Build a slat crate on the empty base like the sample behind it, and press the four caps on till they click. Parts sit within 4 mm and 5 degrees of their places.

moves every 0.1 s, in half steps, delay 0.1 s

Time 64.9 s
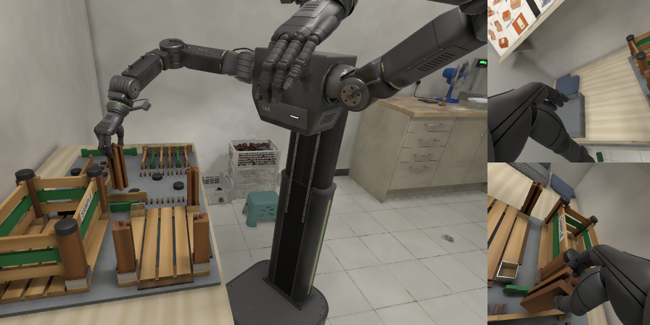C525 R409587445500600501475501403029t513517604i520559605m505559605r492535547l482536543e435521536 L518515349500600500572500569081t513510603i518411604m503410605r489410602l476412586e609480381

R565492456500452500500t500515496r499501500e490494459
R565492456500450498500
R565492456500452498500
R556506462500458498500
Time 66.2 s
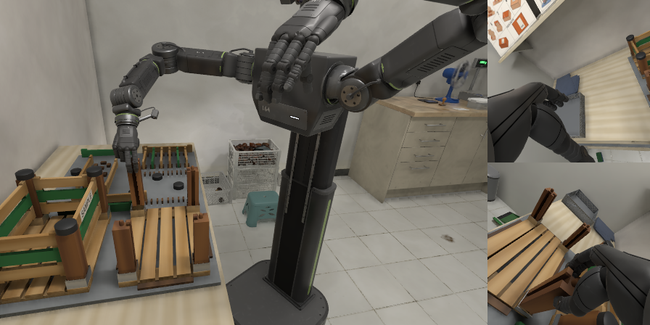C525 R428591432500600500524500403029t512517604i520559605m505559605r491536547l482536543e432524523 L518515349500600500572500569081t513510603i518411604m503410605r489410602l476412586e609480382

R502510500
R502510502
R502512502
R502514502
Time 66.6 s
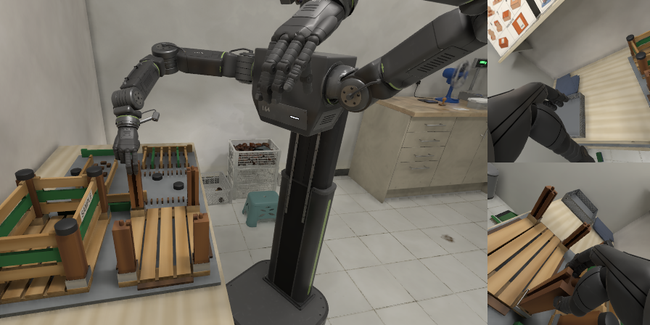C525 R427593432498600499524499403029t512517604i520559605m505559605r491536547l482536543e432524523 L518515349500600500572500569081t513510603i518411604m503410605r489410602l476412586e609480382

R502522502
R502528502
R500532502
R500530502
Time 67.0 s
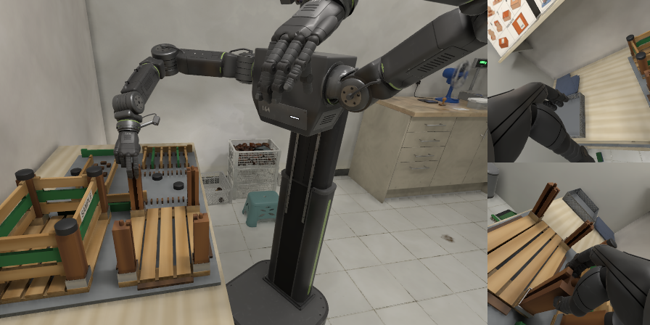C525 R428597432498600499524500403029t512517604i520559605m505559605r491536547l482536543e432526523 L518515349500600500572500569081t513510603i518411604m503410605r489410602l476412586e609480382

R502520502
R502510502
hold
hold
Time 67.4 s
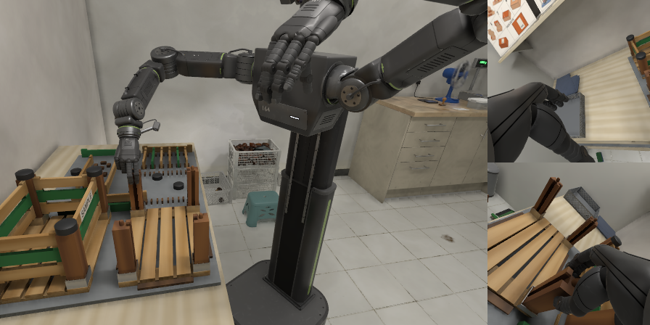C525 R427600432498600499524499403029t512517604i520559605m505559605r491536547l482536543e432528522 L518515349500600500572500569081t513510603i518411604m503410605r489410602l476412586e609480382

hold
Rt502512498i499494499m500494498
Rt500504500i500498500m500498500
Rt500499500i500501500m500501500
Rt500499500i500502500m500502500
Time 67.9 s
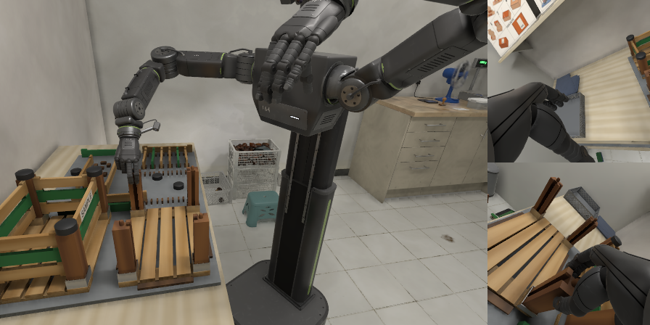C525 R427600432498600499524499403031t512516604i520559605m505559605r491536547l482536543e432528522 L518515349500600500572500569081t513510603i518411604m503410605r489410602l476412586e609480381

Rt500499500i500502500m500502500
Rt500498500i500503500m500503500
Rt500496500i500504500m500504500
hold
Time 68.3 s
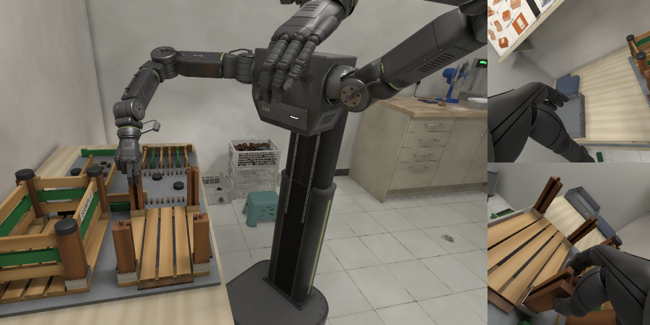C525 R427601432498600499524499403035t512514604i520562605m505562605r491536547l482536543e432528522 L518515349500600500572500569081t513510603i518411604m503410605r489410602l476412586e609480382

Rt500499500i500503500m500503500r500500501l500499501
Rm500502500r500500503l500498504
R502494502t501499500i500503500m500503500r501497504l501497504e499492496
R502470502t501496500i500505500m500505500r500498505l500499503e501482504
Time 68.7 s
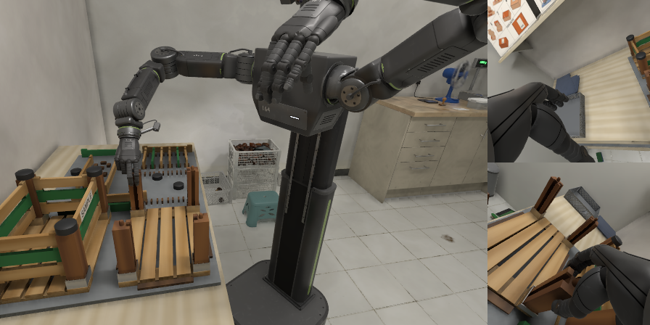C525 R427601432498600499524499403041t512512604i520565605m505566605r491536549l481534545e432528522 L518515349500600500572500569081t513510603i518411604m503410605r489410602l476412586e609480382

R500440502t501504500i500497500m500497500r500499506l501499504e502470510
R497404505t500510500i500490500m500490500e504462520
R486386511t500504500i500498500m500498500e505460525
R457402529t500509499i499497500m500496499r500500499l500501500
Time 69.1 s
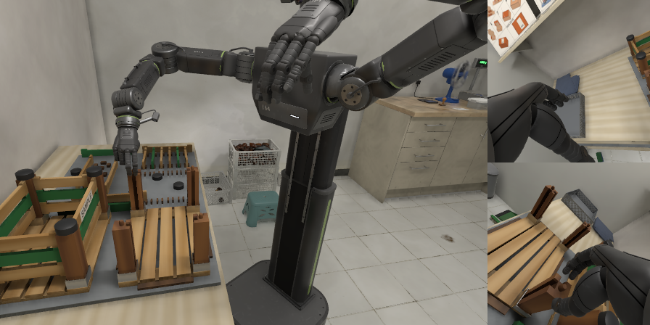C525 R427590432498600499524499403033t513516605i520562605m505562606r491534555l482533549e432524523 L518515349500600500572500569081t513510603i518411604m503410605r489410602l476412586e609479381

R424434550502500498500t500502500i500496500m500496500r500499500l500500501
R399474565502498498500t500503500i500495500m500495500
R388500572501498496500t500503500i500495500m500495500r500500501l500500501
R393534569502498498500t500504499m500498499
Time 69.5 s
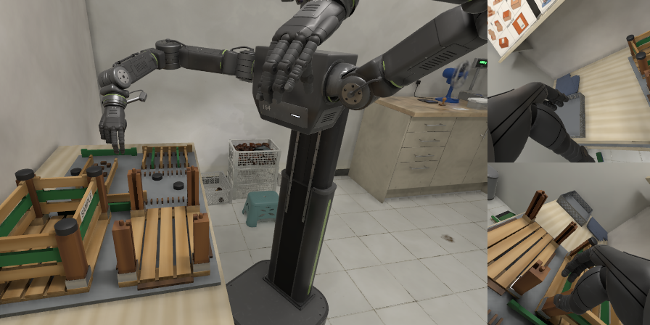C525 R415580440499600499524500403026t513520604i520558605m505558605r492533555l482533550e433521529 L518515349500600500572500569081t513510603i518411604m503410605r489410602l476412586e609479381

R408564561502498498500t501510498i499495499m500496499r500501498l500500498
R437598543t500499500i500499500m500499500r500501500l501500500e496540480
R464620526t500503500i500497500m500497500r500500499l501500499e494548469
R486634511t499496501i501502500m500501500r500500501l500500501e494554462
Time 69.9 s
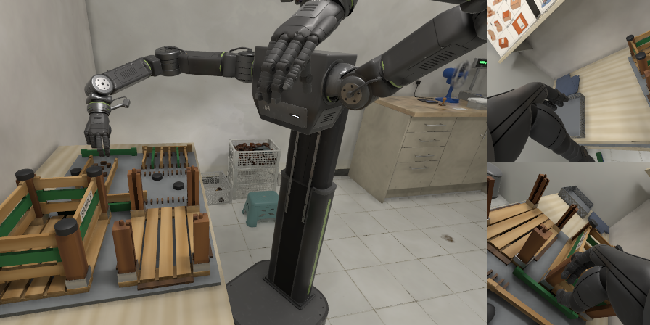C525 R400591449501600500525499403017t513525603i519555605m505555605r492534555l482533550e433527529 L518515349500600500572500569081t513510603i518411604m503410605r489410602l476412586e609479381

R497634505m500501500e499562464
R501622504i500502500e501558463
R505602503
R502564502
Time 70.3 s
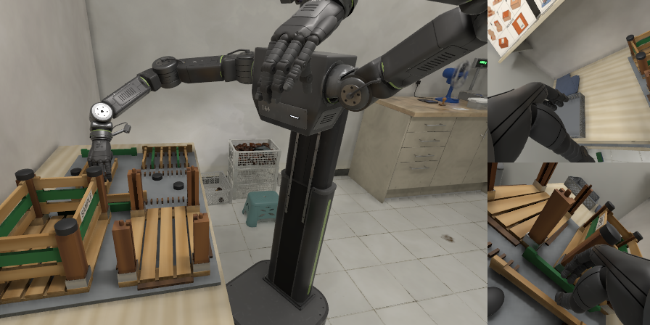C525 R398613450501600500525500403021t513523604i520556605m505556605r492534555l482533550e433537524 L518515349500600500572500569081t513510603i518411604m503410605r489410602l476412586e609479381

R502532502
hold
hold
hold
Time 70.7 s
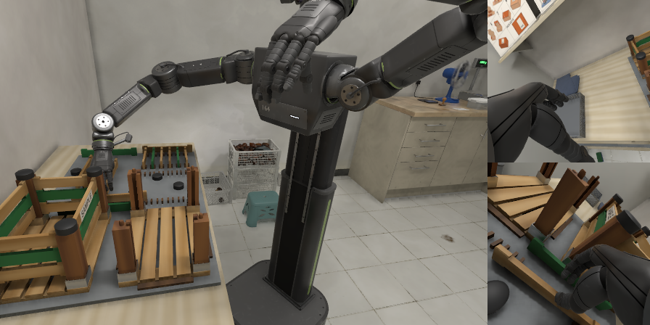C525 R399620450501600500525500403021t513522604i520556605m505556605r492534555l482533550e433541521 L518515349500600500572500569081t513510603i518411604m503410605r489410602l476412586e609479381

R498508500
R494522499500500502500
R496536499
R498542500t500502500i500498500m500498500
R500538502t500505500i500495500m500496500
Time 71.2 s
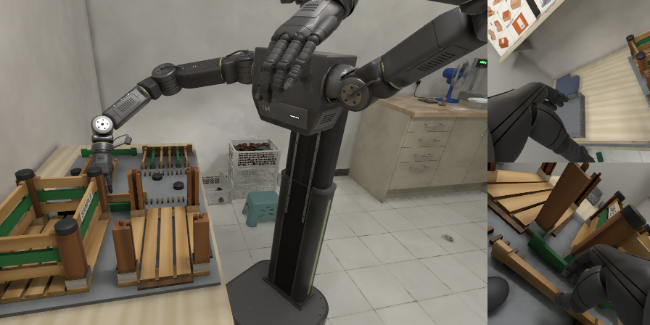C525 R398623450500600500525500403021t513522604i520556605m505556605r492534555l482533550e433543519 L518515349500600500572500569081t513510603i518411604m503410605r489410602l476412586e609479381

R502532502
R504520501t500504500i500495500m500496500
R502508502t500503500i500495500m500496500
Rt500503500i500495500m500496500
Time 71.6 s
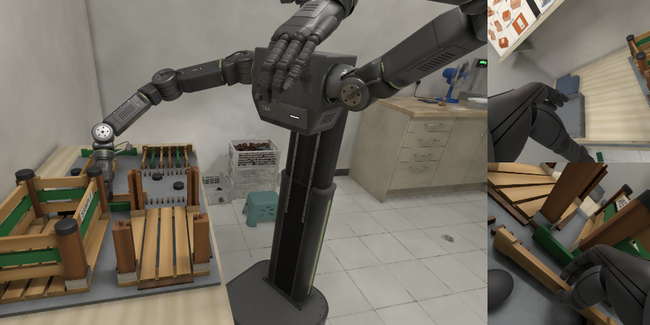C525 R397629450500600500525500403012t513527604i520552605m505552605r492534555l482533550e434547517 L518515349500600500572500569081t513510603i518411604m503410605r489410602l476412586e609479381

Rt500503500i500495500m500496500
Ri500496500m500496500
Rt500499500i500500499m500496500
R502484502t500503499i500497499m500499500
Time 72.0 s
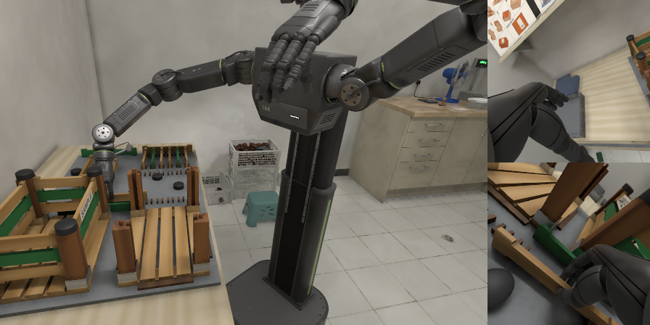C525 R398629450500600500525500403007t513528605i520547606m505548605r492534555l482533550e434548517 L518515349500600500572500569081t513510603i518411604m503410605r489410602l476412586e609479381

R502458502t501509497i499496498m500498498r500500499l501500499
R504422499t501515495i499493498m500497497r500500497l501500498e491450524
R507392496500504500500t502515495m499495497e491432537
R517372493500508500500i498493498l501500498e492422542
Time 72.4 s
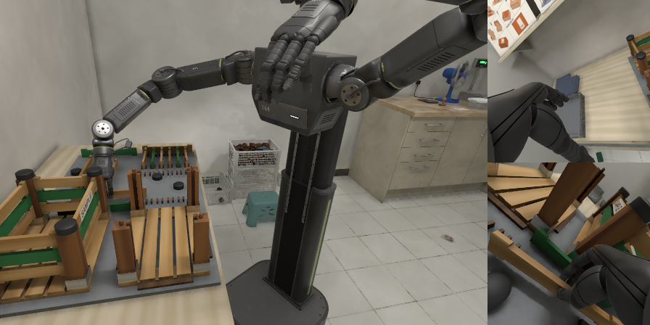C525 R398624450500600500525500403005t512529604i520546605m506547605r492534554l482533549e433544519 L518515349500600500572500569081t513510603i518411604m503410605r489410602l476412586e609479381

R528366488500516500500t502512496i498493497r500500498l501500498e497422547
R542368483500522500500i498492497r500500498e501426547
R553374477500530498500r500500498l500500498e507428544 Le496498499
R563380471500536498500
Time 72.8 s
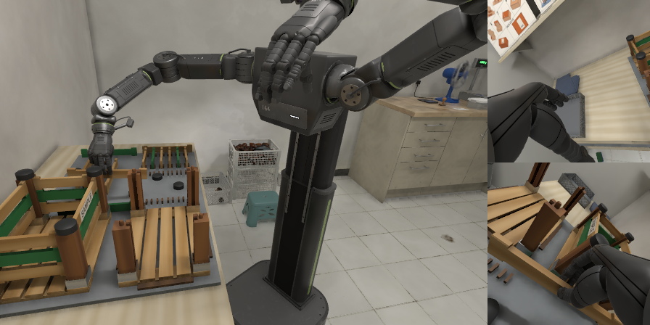C525 R401602448499600501518501402005t512530604i520546605m505548605r492534552l483533547e433531528 L518515349500600500572500569081t513510603i518411604m503410605r489410602l476412586e609479381

R573386467500540498500r500500498l500500498
R578396464500544498500
R580408463500546498500
R582424463500548498500r500501498l500501499
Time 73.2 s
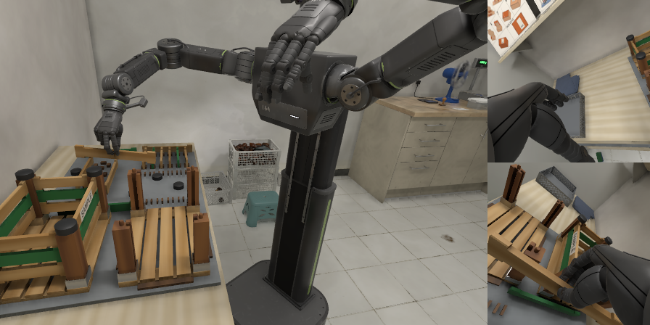C525 R412583443499600501496501400005t512530604i520546605m505548605r492534550l482533545e434520534 L518515349500600500572500569081t513510603i518411604m503410605r489410602l476412586e609479381

R582440463500548500500
R582458461500548500500e498456462
R580476461498548500500
R580490461498546498500r500501499l500501499
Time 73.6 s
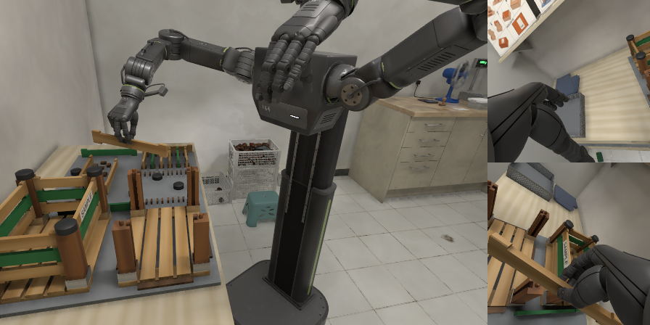C525 R426572436499600502469501405005t512530604i520546605m505548605r492535548l482534544e435512531 L518515349500600500572500569081t513510603i518411604m503410605r489410602l476412586e609479381

R582502463498546498500
R582508463498546498500
R582510463498548500500
R582512463500548500500e502482387
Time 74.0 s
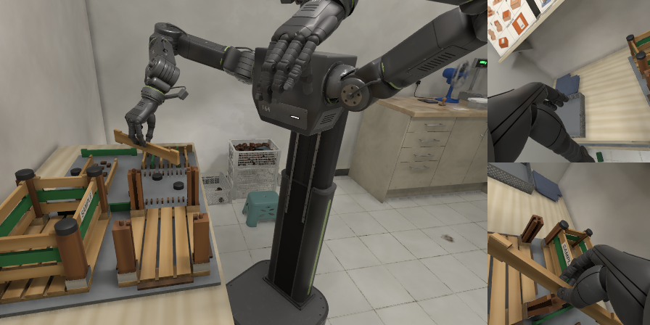C525 R439572430500600501445501416005t512530604i520546605m505548605r492535547l482535543e434508520 L518515349500600500572500569081t513510603i518411604m503410605r489410602l476412586e609479381

R582512463500548500500e512478377
R582512463500546498500e527464370
R582510463500546498500e542452367
R582510463500546500500e558444364
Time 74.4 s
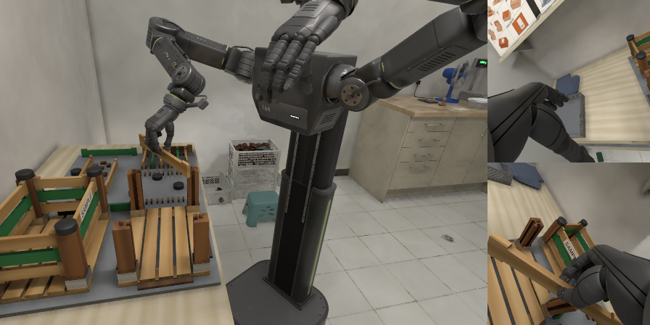C525 R453574423500600501424501435005t512530604i520546605m505548605r492535547l482535543e435504501 L518515349500600500572500569081t513510603i518411604m503410605r489410602l476412586e609479381

R583510465500548500500e575444364
R583512465500548500500e588448370
R581512465500548500500e598454378
R569524470500540500500e597466395
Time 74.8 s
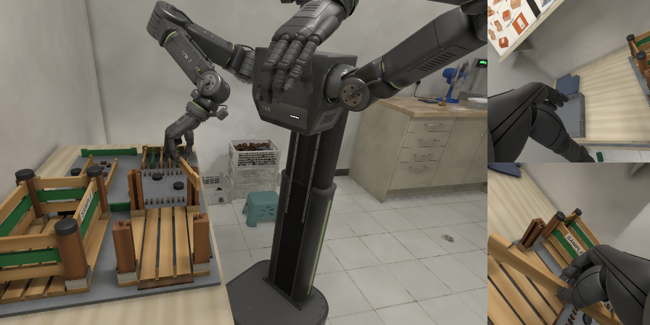C525 R466576416501600501409501458005t512530604i520546605m505548605r492535547l482535543e446495478 L518515349500600500572500569081t513510603i518411604m503410605r489410602l476412586e609479381

R549542480500528500500e581484416
R527548491498516500500e552502445
Re525508471
hold
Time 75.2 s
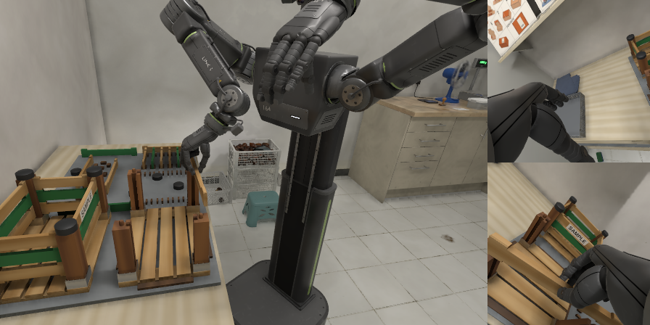C525 R476582412500600501403501476005t512530604i520546605m505548605r492535547l482535543e460491463 L519515348500600500572500569081t513510603i518411604m503410605r489410602l476412586e609479382

R499502504i498491496r499501500
hold
hold
hold
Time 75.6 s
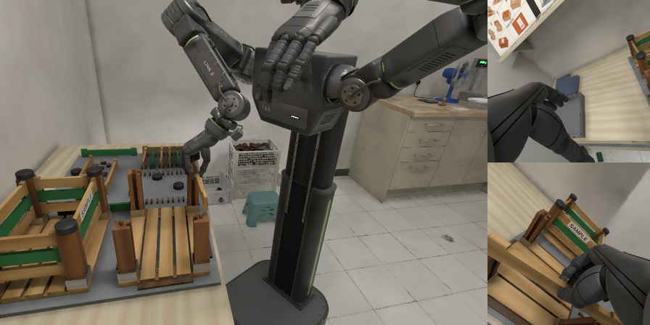C525 R476584412501600500403501477004t512530604i520545605m505548605r491536547l482535543e461491461 L518515349500600500572500569081t513510603i518411604m503410605r489410602l476412586e609479382

hold
R499500504
hold
hold
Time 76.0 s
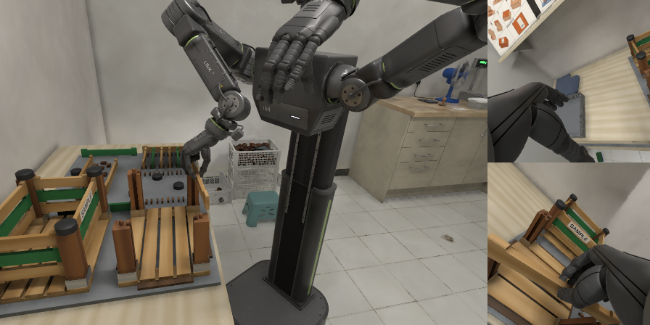C525 R476584412501600500403501477004t512529604i520545605m505548605r491536547l482535543e461492461 L518515349500600500572500569081t513510603i518411604m503410605r489410602l476412586e609479382

R499498504
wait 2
R497504505495512503500t504513496m500495498
R495508507491522506500
R495508507491520506500
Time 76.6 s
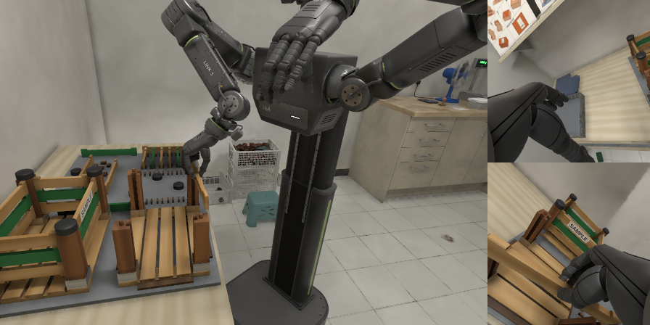C525 R476584412500600500402500478004t512529604i520545605m505548605r491536547l482535543e461492461 L518515349500600500572500569081t513510603i518411604m503410605r489410602l476412586e609479382

hold
R499500504498504502500
hold
hold
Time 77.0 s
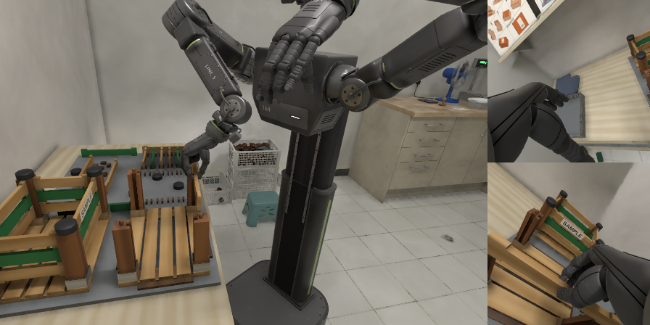C525 R475585412497600496401497487005t513529604i520545605m505547605r491536547l482535543e462493460 L518515349500600500572500569081t513510603i518411604m503410605r489410602l476412586e609479382

hold
R502504502502498498500
R502508502504496497500
R502512502
R500512502
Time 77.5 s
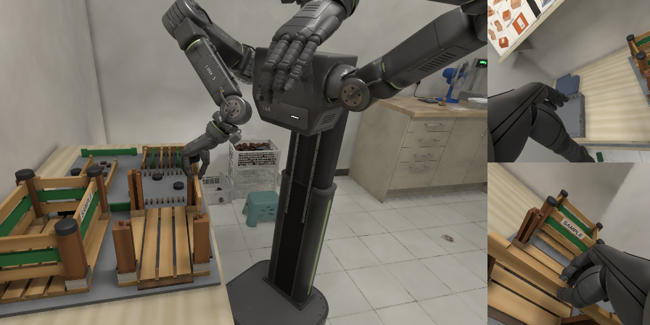C525 R475586412498600497401498486005t513529604i520545605m505547605r491536547l482535543e462493459 L518515349500600500572500569081t513510603i518411604m503410605r489410602l476412586e609479382

R500512502
R500514502
R501520504
R501522504
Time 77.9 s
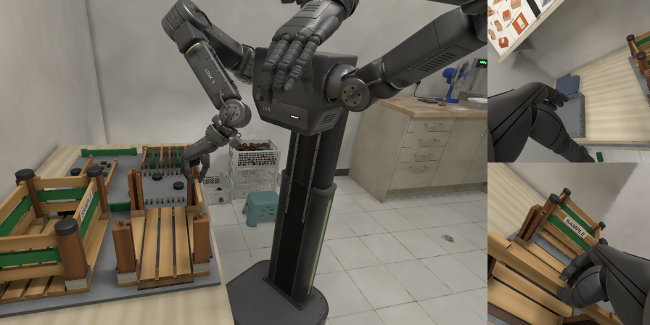C525 R475588412498600498401498485005t513529604i520545605m505547605r491536547l482535543e462495459 L518515349500600500572500569081t513510603i518411604m503410605r489410602l476412586e609479382

R501518504
hold
hold
hold
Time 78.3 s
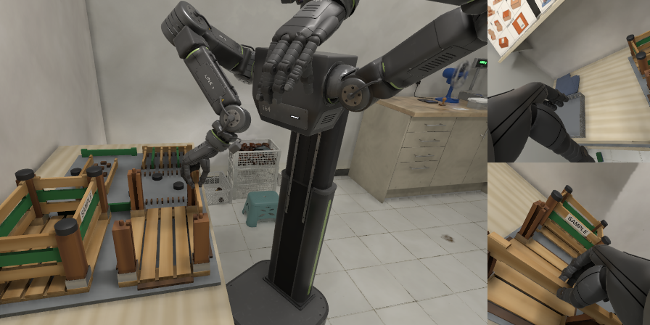C525 R475591412498600498401498485005t513529604i520545605m505547605r491536547l482535543e462497457 L518515349500600500572500569081t513510603i518411604m503410605r489410602l476412586e609479382

hold
R499530504e488536492
R498562502e483566485
R499590504e480592480
R498596502e482596483
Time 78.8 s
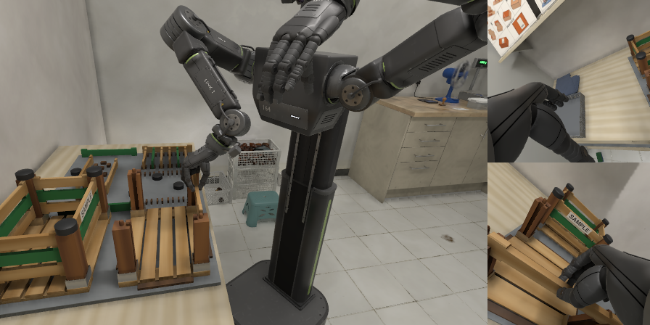C525 R475595412498600498401498485005t513529604i520545605m505547605r491536547l482535543e460502456 L518515349500600500572500569081t513510603i518411604m503410605r489410602l476412586e609479382

R501598504498500500500e485602487
R503594504e492596489
R503572504e493576495
R501548504t502510497i498493498m500497499e494556501
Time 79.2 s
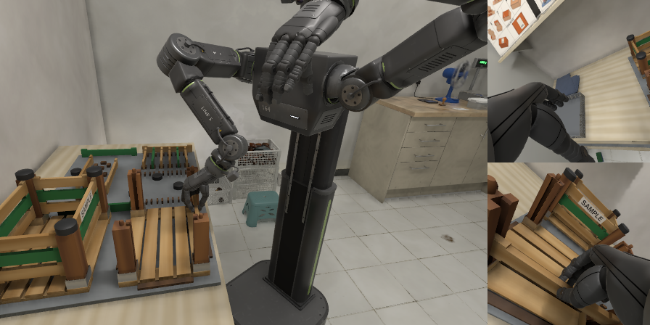C525 R475612412498600498401498485005t513529604i520545605m505547605r491536547l482535543e458518453 L518515349500600500572500569081t513510603i518411604m503410605r489410602l476412586e609479381

R501524504t501503499i499498499m500499499
Rt500499500i500501500m500501500
Rt500499500m500501500
Rt500498500i500502500m500502500
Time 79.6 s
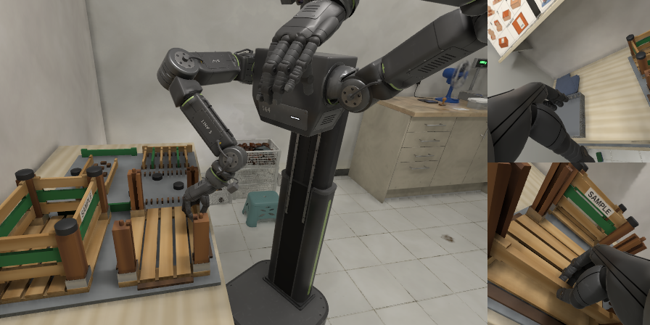C525 R475618412498600498401498485006t513528604i520546605m505548605r491536547l482535543e457525454 L518515349500600500572500569081t513510603i518411604m503410605r489410602l476412586e609480382

Rt500498500i500502500m500503500
Rt500494500i500507500m500506500r500499501l500500501
Rt500495500i500508500m500506500r500500503l500499503
Rt500497500r500498505
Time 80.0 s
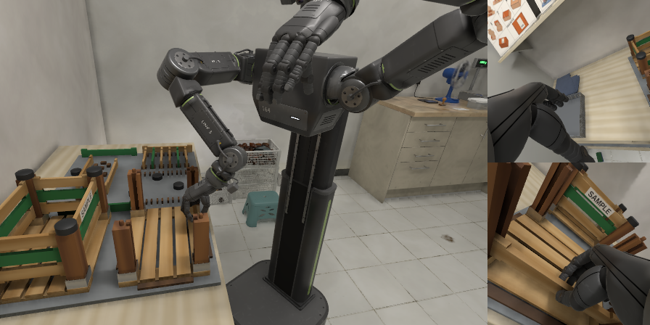C525 R475619412498600498401498485015t512524605i520551605m505553605r491536548l482535543e457525454 L518515349500600500572500569081t513510603i518411604m503410605r489410602l476412586e609480382

Rr500499503l501498504
R500484502r500498503l500500503
R500458502r500499503
R499424504l500500501e489442515
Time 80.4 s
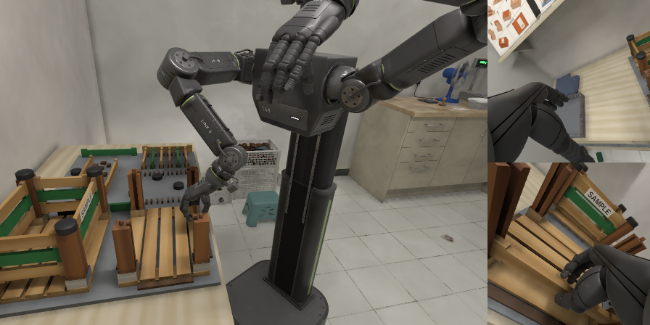C525 R475617412498600498401498485021t512522605i520556605m505556605r491534552l482533548e457525454 L518515349500600500572500569081t513510603i518411604m503410605r489410602l476412586e609480382

R495394505l500500501e497400517
R485378515r500500502e503372526
R469376529l501500501e506358542
R446390548e489374567
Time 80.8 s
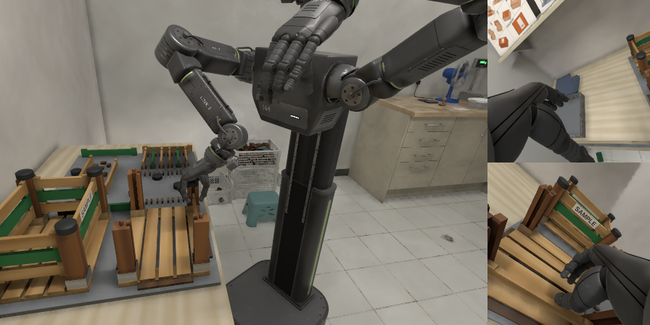C525 R474600413498600497401498485021t512522605i520556605m505556605r491533555l481534549e457511456 L518515349500600500572500569081t513510603i518411604m503410605r489410602l476412586e609479382

R426412566502498500500e469402590
R410436579l500499501e452432608
R399458586502496500500e446454617
R397476588e439482623
